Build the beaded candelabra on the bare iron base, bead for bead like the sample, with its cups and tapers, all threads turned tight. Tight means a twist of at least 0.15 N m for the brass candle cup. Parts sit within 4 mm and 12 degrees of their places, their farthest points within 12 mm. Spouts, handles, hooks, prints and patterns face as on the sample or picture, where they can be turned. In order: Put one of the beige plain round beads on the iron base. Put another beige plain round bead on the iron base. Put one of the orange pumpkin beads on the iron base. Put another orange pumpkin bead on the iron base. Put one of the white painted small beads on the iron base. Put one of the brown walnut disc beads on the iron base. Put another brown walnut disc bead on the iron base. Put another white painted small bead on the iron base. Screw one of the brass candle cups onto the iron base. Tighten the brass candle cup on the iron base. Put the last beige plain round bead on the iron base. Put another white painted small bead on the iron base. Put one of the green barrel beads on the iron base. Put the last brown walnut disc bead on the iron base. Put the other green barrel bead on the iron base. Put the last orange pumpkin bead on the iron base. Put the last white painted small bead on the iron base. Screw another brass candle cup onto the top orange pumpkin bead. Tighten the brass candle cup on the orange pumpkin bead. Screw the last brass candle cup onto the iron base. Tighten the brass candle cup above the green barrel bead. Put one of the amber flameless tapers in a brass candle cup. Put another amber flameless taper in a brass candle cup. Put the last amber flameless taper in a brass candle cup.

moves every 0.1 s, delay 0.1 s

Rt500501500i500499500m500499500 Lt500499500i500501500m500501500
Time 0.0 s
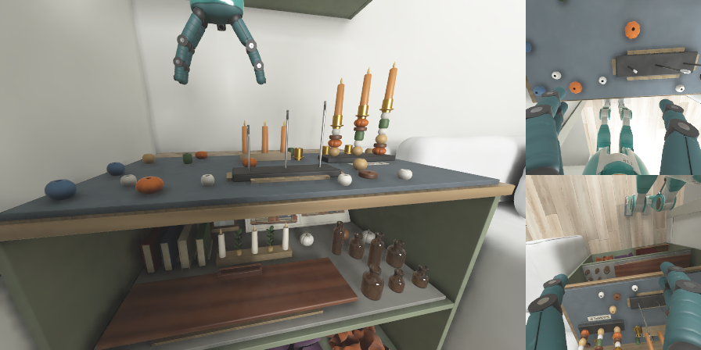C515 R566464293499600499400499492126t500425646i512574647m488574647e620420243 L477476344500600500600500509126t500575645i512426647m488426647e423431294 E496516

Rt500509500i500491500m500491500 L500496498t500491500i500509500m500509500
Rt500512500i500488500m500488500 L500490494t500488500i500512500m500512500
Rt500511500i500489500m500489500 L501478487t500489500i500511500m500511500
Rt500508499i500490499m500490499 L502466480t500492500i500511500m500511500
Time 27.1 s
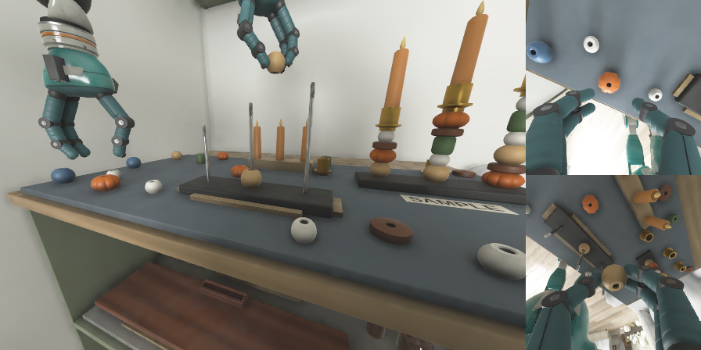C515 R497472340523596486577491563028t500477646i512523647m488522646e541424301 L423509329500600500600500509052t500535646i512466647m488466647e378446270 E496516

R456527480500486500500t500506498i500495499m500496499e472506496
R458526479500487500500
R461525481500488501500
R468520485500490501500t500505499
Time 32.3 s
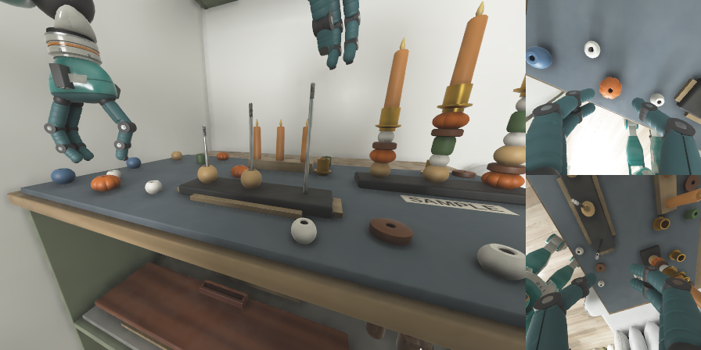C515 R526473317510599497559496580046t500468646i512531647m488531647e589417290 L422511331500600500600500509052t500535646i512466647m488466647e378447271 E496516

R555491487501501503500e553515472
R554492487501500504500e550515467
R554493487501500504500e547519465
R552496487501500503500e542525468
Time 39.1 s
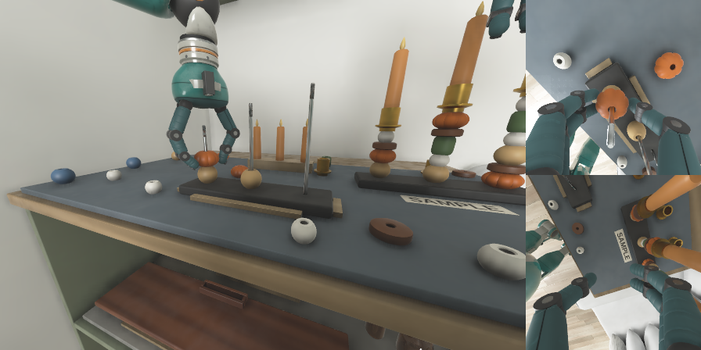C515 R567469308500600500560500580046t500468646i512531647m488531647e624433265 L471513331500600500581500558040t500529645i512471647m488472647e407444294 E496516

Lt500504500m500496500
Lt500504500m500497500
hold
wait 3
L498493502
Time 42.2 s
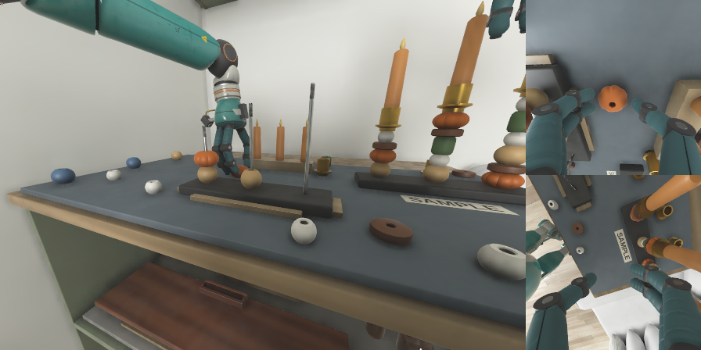C515 R567469308500600500560500580046t500468646i512531647m488531647e624433265 L482523355515598490541503591051t500534645i512466647m488466647e427458302 E496516

L500502500
hold
Lt500496500i500504500m500504500
Lt500489500i500512500m500511500
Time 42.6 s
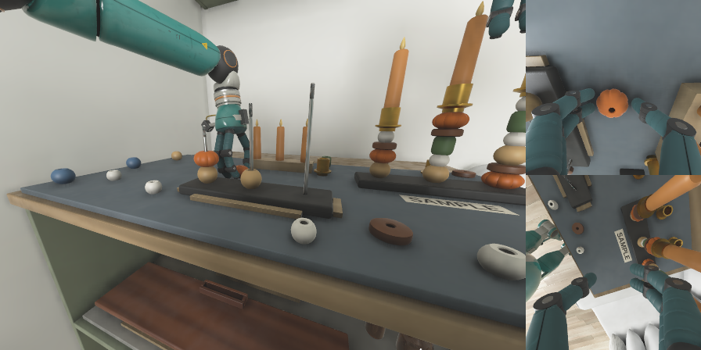C515 R567469308500600500560500580046t500468646i512531647m488531647e624433265 L482525355515598490541503591050t500534645i512466647m488467647e427459302 E496516

Lt500497500i500503500m500503500
Lt500499500i500502500m500502500
Lt500500501i500502500m500501500
Lt500495499i500504499m500504499
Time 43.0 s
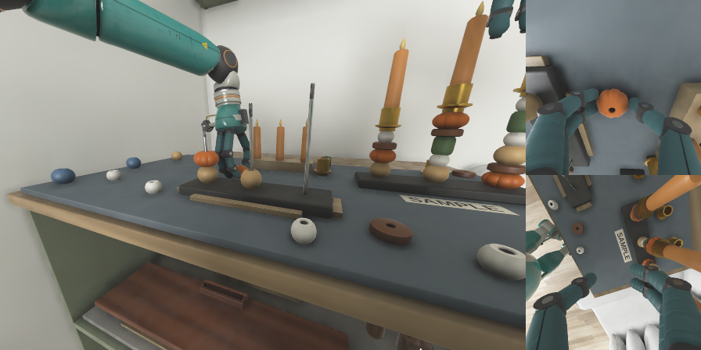C515 R567469308500600500560500580046t500468646i512531647m488531647e624433265 L482525355515598490541503591041t500530645i512472647m488471647e427459302 E496516

Lt500492499i500506499m500507499
Lt500493498
Li500505499m500506499
Lt500494498
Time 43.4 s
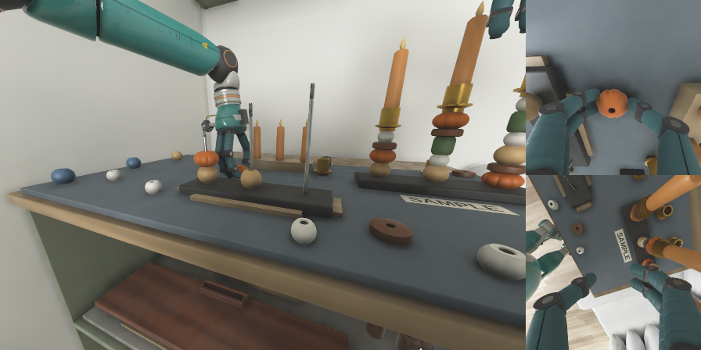C515 R567469308500600500560500580046t500468646i512531647m488531647e624433265 L482525355515598490541503591037t500527645i512474646m488473647e427459302 E496516

Li500505499
hold
hold
L500494500
L501487500
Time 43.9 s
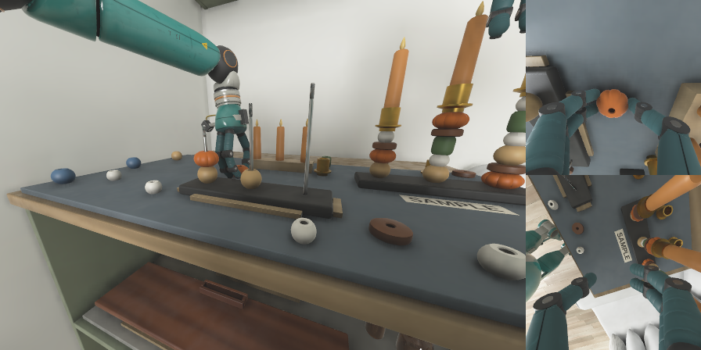C515 R567469308500600500560500580046t500468646i512531647m488531647e624433265 L482524355515598490541503591037t500527645i512474646m488473647e427458302 E496516

L502477498500497501500e501483498
L504470495500492501500
L508462489500483500500
L511458484500475500500
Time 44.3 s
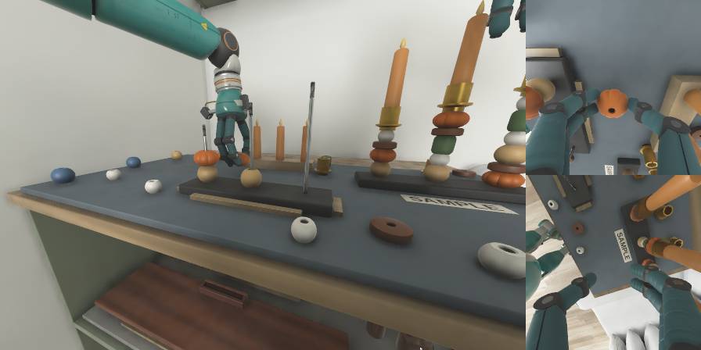C515 R567468308500600500560500580046t500468646i512531647m488531647e623433265 L483513353515599491533503594037t500527645i512474646m488473647e426450301 E496516

L514456480500471500500
L517457477499470500500
L519459475499470500500
L520461474500469500500
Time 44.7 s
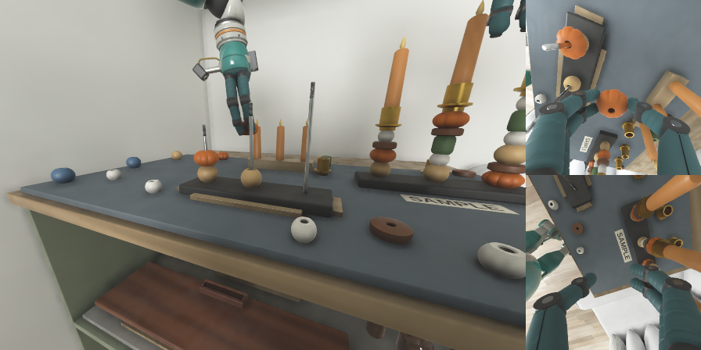C515 R567468308500600500560500580046t500468646i512531647m488531647e623433265 L490495345517598498491503600037t500527645i512474646m488473647e423436296 E496516

L521463472500469500500
L523465470499469500500
L525469468499469500500e513467484
L527474466500468500500
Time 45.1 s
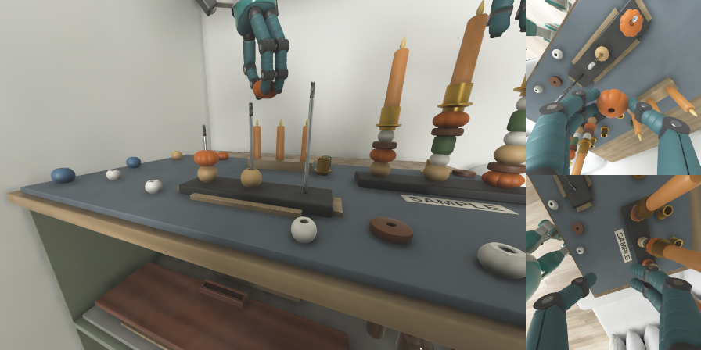C515 R567469308500600500560500580046t500468646i512531647m488531647e623433265 L500479333516598506448503586037t500527645i512474646m488473647e427422290 E496516

L526482465500470500500
L525489468499473500500
L518495477499480500500e514491495
L512499485500488499500e507499500
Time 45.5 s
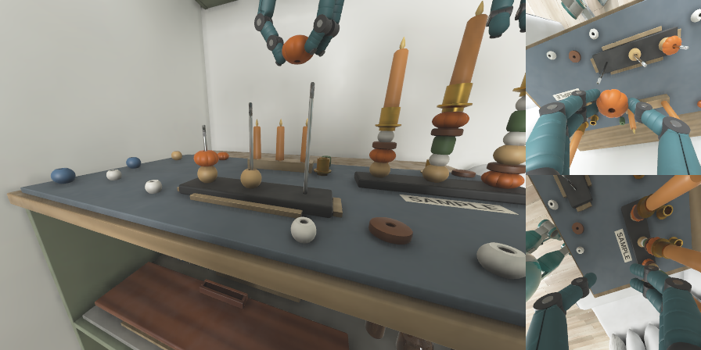C515 R567469308500600500560500580046t500468646i512531647m488531647e623433265 L511472319512598512418503557037t500527645i512474646m488473647e435413285 E496516

L505501493500494499500e502502502
Le501501501
hold
R500500500
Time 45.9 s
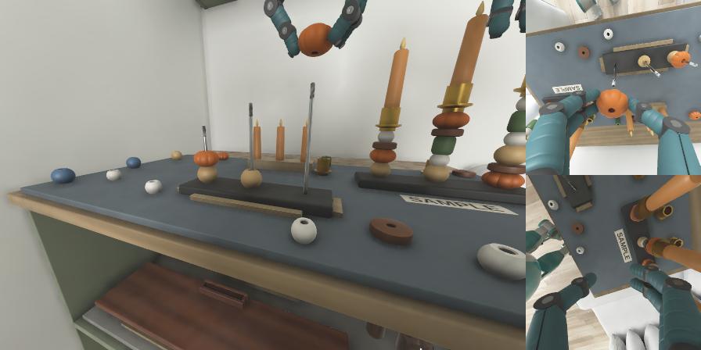C515 R567469308500600500560500580046t500468646i512531647m488531647e623433265 L513472316512598513414504550037t500527645i512474646m488473647e435414286 E496516

L500501500
L500506500
L500513499
L500518498
L500520499
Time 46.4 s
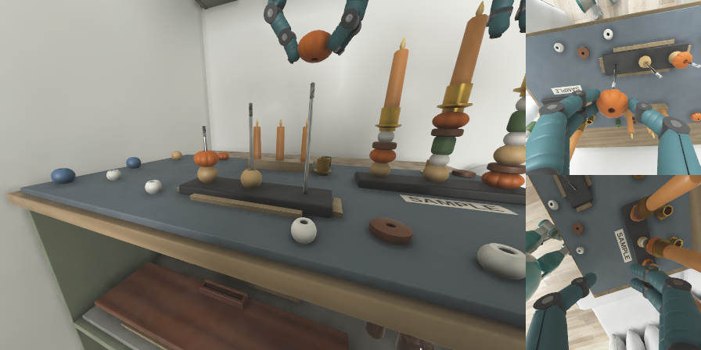C515 R567469308500600500560500580046t500468646i512531647m488531647e623433265 L513476316512598513414504551037t500527645i512474646m488473647e435415287 E496516

L499518500
L500516500
L500522500
L500531499501500498500
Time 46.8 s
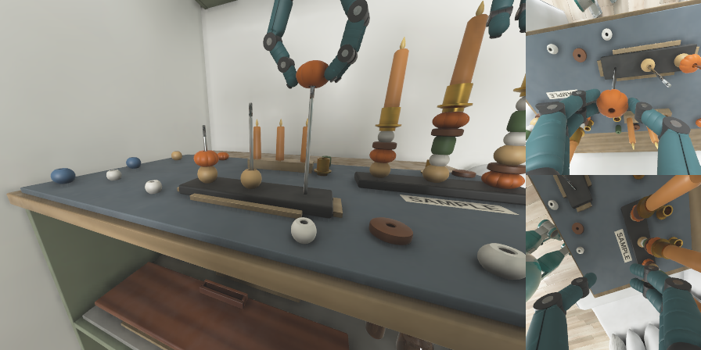C515 R567469308500600500560500580046t500468646i512531647m488531647e623433265 L513484316512598513414504551037t500527645i512474646m488473647e435418289 E496516

L499539499502501495500
L499542500503501493500
L499543500502501494500
L499542499
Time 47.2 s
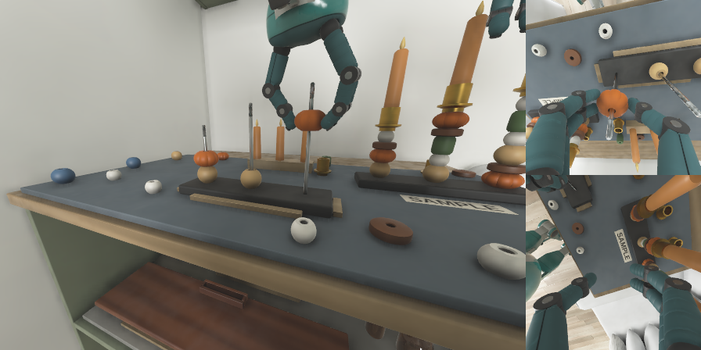C515 R567469308500600500560500580046t500468646i512531647m488531647e624433265 L513501316519597516415508552037t500527645i512474646m488473647e431425293 E496516

L500540499501500499500e505514508
L500535500e507513507
L500525500e505510505
L500515500t500496500i500504500m500505499e503506503
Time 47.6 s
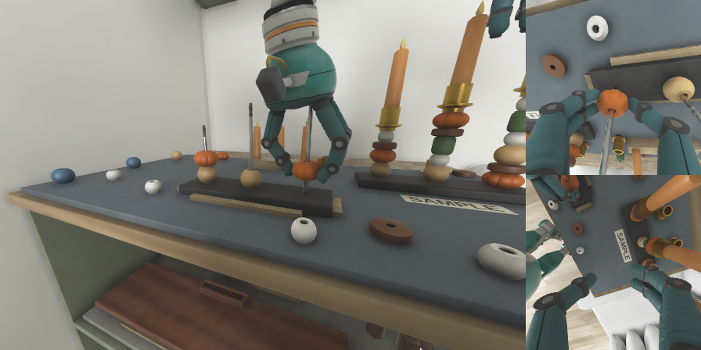C515 R567469308500600500560500580046t500468646i512531647m488531647e623433265 L513517316521596517415509552037t500527645i512474646m488473647e434431296 E496516

L500507500t500499500i500501500m500502500e501501501
Lt500501500i500499500m500499500
Lt500502500i500498500m500498500
Lt500503500i500496500m500496500
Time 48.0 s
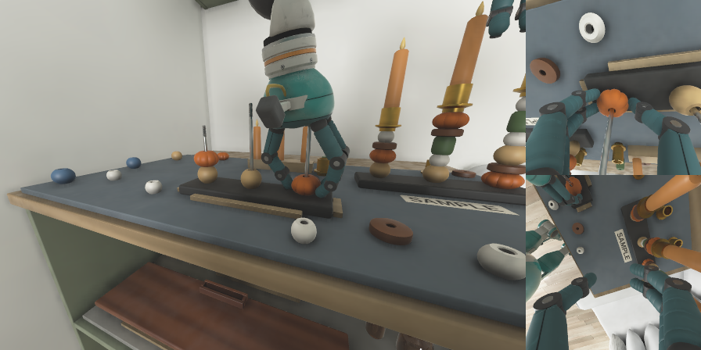C515 R567469308500600500560500580046t500468646i512531647m488531647e623433265 L513520316521596518415509552039t500528645i512473647m488472647e434431296 E496516

Lt500505500i500496500m500496500
hold
Lt500505500
Lt500504500
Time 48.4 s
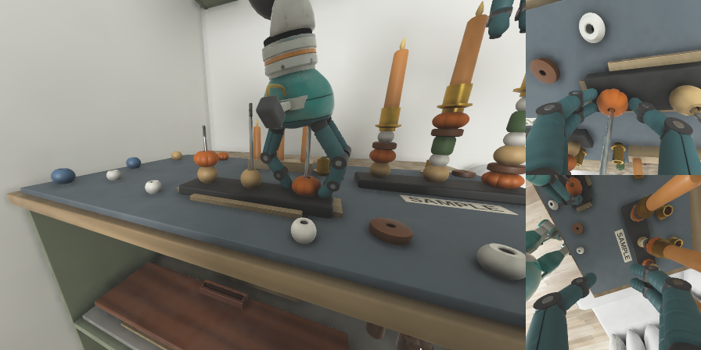C515 R567469308500600500560500580046t500468646i512531647m488531647e623433265 L513520316521596518415509552046t500532645i512469647m488468647e434431296 E496516

hold
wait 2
L499495498t500502501
L497487495
L493477489t500500501i500499500m500499500
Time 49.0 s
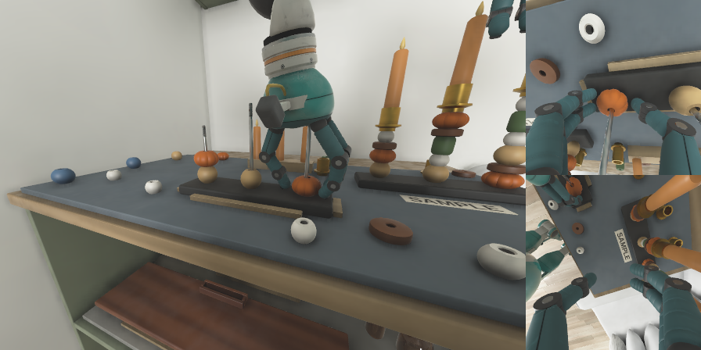C515 R567469308500600500560500580046t500468646i512531647m488531647e623433265 L513518315520596517415509552049t500535645i512469647m488468647e433430295 E496516

L488471483t500496500i500504500m500505500
L481472483t500495500i500505500
L475477488t500495500i500505500m500506500
L465483500499500501500t500495500i500504500m500505500
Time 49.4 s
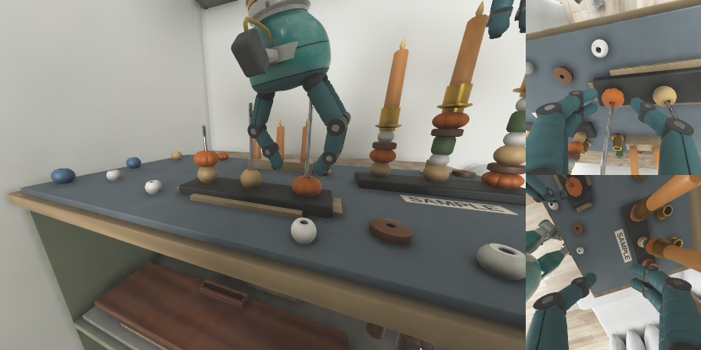C515 R567469308500600500560500580046t500468646i512531647m488531647e623433265 L506507309521596518415509552043t500531646i512472647m488471647e423423290 E496516

L457487511t500495500i500503500
L453491518498500501500t500492498i500506498m500506498
L452494521t500498500i500501500m500501500e460506484
L452497523499500502500
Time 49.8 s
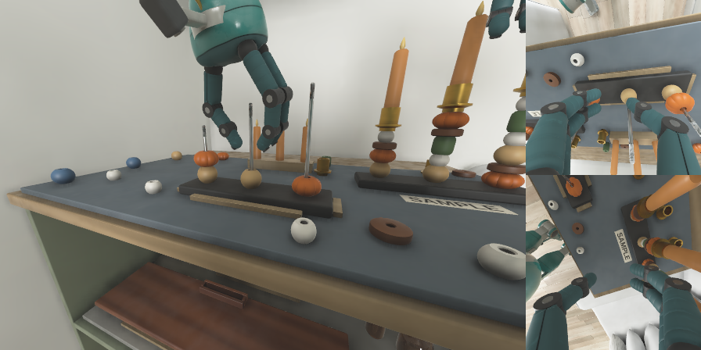C515 R567469308500600500560500580046t500468646i512531647m488531647e624433265 L488502313520597516415509552030t500524645i512477646m488477646e405424283 E496516

L453498523499500502500
L453500523
L452502523499500501500
L452503523499500502500
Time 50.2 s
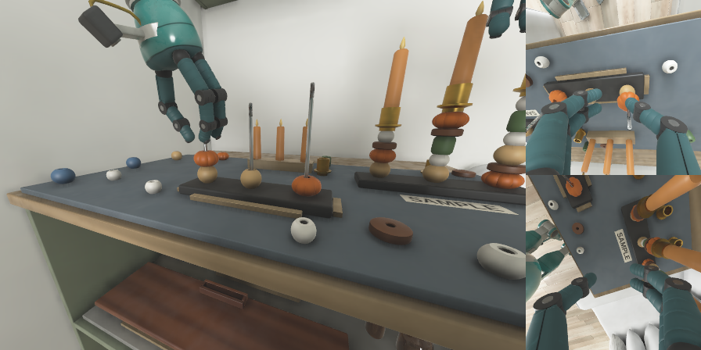C515 R567469308500600500560500580046t500468646i512531647m488531647e623433265 L467501323518597515415508552033t500525645i512476647m488476647e391430276 E496516

L453503523e481508487
L453504522499499502500
L453506522
L453508523
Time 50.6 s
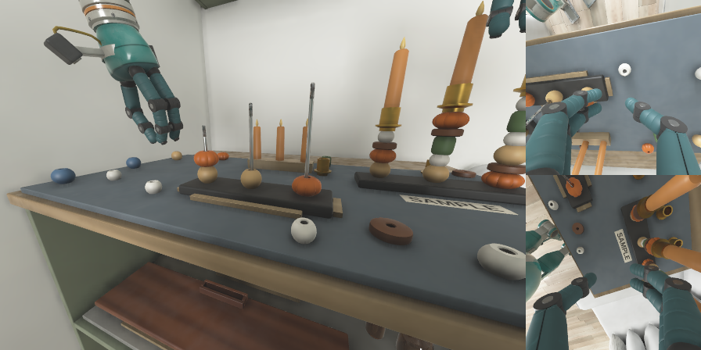C515 R567469308500600500560500580046t500468646i512531647m488531647e623433265 L446503332516598513414507551033t500525645i512476647m488476647e384434271 E496516

L453508523500500502500
L454509522499500502500
L455511522
L457511521500500501500e498506501
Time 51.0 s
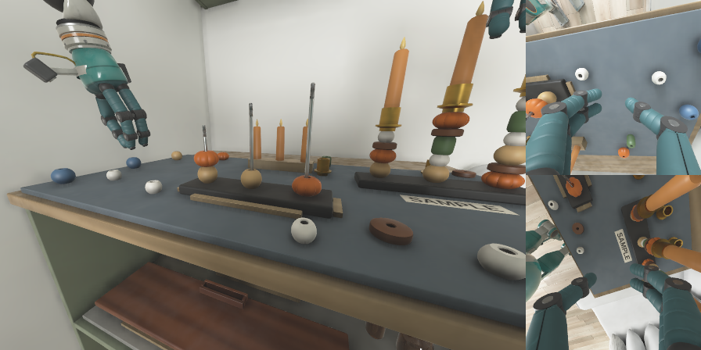C515 R567469308500600500560500580046t500468646i512531647m488531647e623433265 L425507341515598511414507551033t500525645i512476647m488476647e380439270 E496516

L461511518500500502500e500506503
L472507513e500507504
L483506508e501504504
L492502504e501500502
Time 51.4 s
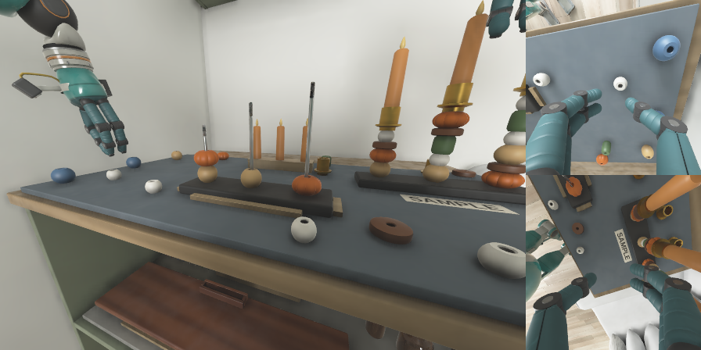C515 R567469308500600500560500580046t500468646i512531647m488531647e623433265 L411511347513599511414506551033t500525645i512476647m488476647e380441271 E496516

Le500501501
hold
hold
L500508499
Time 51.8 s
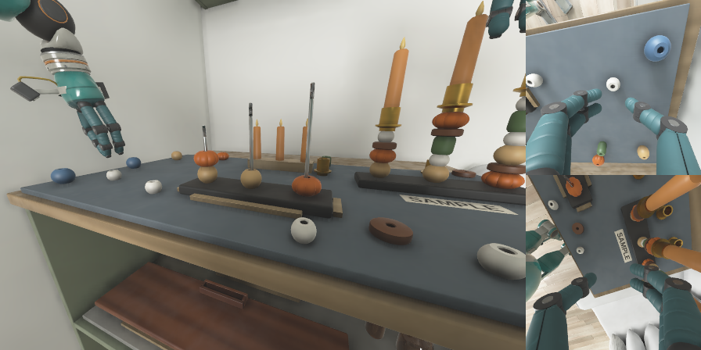C515 R567469308500600500560500580046t500468646i512531647m488531647e623433265 L409511348513599511414506551033t500525645i512476647m488476647e380442271 E496516

L500516499499500501500
L499524499
L500527499
L500524499
